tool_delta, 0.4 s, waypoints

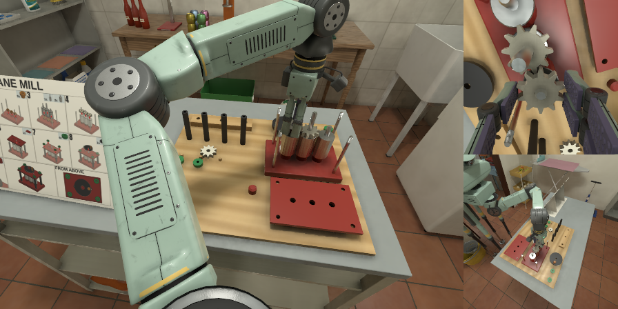R 161 341 460, 0 100 0, -44 1 -90, 50. Base. Head -10 45. Camera 493, 0 70 71, 100 0 0

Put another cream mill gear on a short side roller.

R500500511500500500492 B500500500 E501500
